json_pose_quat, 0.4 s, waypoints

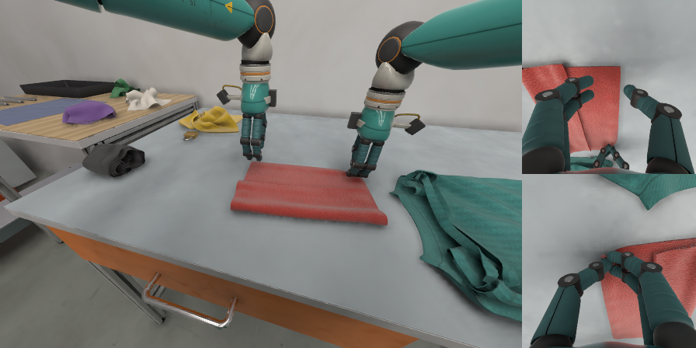R 583 -112 175, 0 1 -100, -100 0 0, 0, tips 0 -4 145, 12 6 145, -12 7 146. L 564 125 213, 0 -1 -100, 100 0 0, 43, tips 0 30 146, 12 -30 147, -12 -30 147. Base. Head 14 35. Camera 193 22 410, 79 20 -58, 25 -97 0
{"right": {"position": [0.583, -0.112, 0.175], "rotation": [0.004, -0.707, 0.707, 0.003], "gripper": 0.000, "thumb": [0.000, -0.004, 0.145], "index": [0.012, 0.006, 0.145], "middle": [-0.012, 0.007, 0.146]}, "left": {"position": [0.564, 0.125, 0.213], "rotation": [0.005, 0.706, 0.708, -0.004], "gripper": 0.043, "thumb": [0.000, 0.030, 0.146], "index": [0.012, -0.030, 0.147], "middle": [-0.012, -0.030, 0.147]}, "base": [0.000, 0.000, 0.000], "head": [0.249, 0.619]}

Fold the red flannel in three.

{"right": {"position": [0.582, -0.112, 0.171], "rotation": [0.003, -0.707, 0.707, 0.004], "thumb": [0.000, 0.022, 0.129], "index": [0.012, -0.014, 0.135], "middle": [-0.012, -0.013, 0.135]}, "left": {"position": [0.575, 0.127, 0.198], "gripper": 0.029, "thumb": [0.000, 0.023, 0.146], "index": [0.012, -0.022, 0.146], "middle": [-0.012, -0.022, 0.147]}, "head": [0.251, 0.621]}
